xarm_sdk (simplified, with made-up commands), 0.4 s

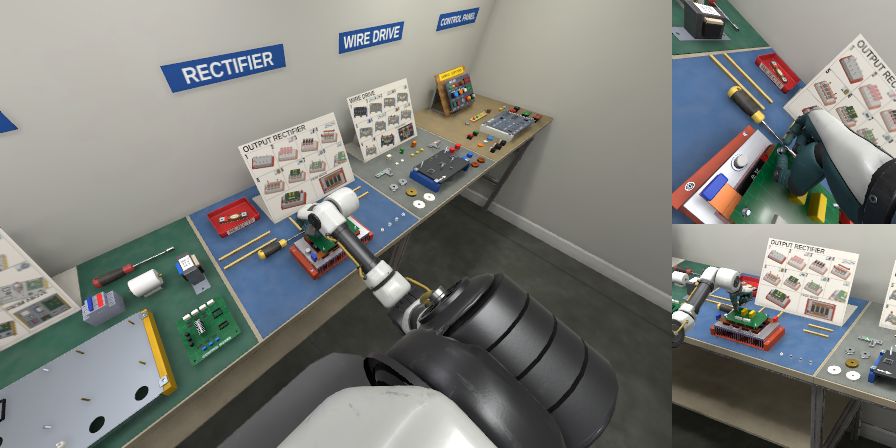R 505 -319 82, 8 1 -100, 97 23 8, 6, tips 17 32 106, 18 62 108, 7 43 74, -10 41 65, -22 40 58. Base. Head -40 48. Camera 52 -55 699, 51 -43 -74, -64 -77 0
arm.set_servo_cartesian([505.1, -318.7, 82.2, 175.7, 0.5, 103.0])
arm.set_gripper_position(55)
arm.move_thumb(17.2, 31.6, 106.1)
arm.move_index(17.9, 62.4, 107.7)
arm.move_middle(6.6, 43.3, 73.7)
arm.move_ring(-9.6, 40.6, 64.8)
arm.move_little(-21.5, 39.5, 58.1)
base.move(0.0, 0.0, 0.0)
head.move(-39.9, 47.8)

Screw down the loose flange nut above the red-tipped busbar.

arm.set_servo_cartesian([506.3, -315.8, 80.3, 175.0, -0.6, 141.6])
arm.move_thumb(17.3, 31.7, 106.1)
arm.move_index(18.0, 61.8, 107.8)
arm.move_middle(6.6, 43.4, 74.0)
arm.move_little(-21.4, 39.5, 58.9)
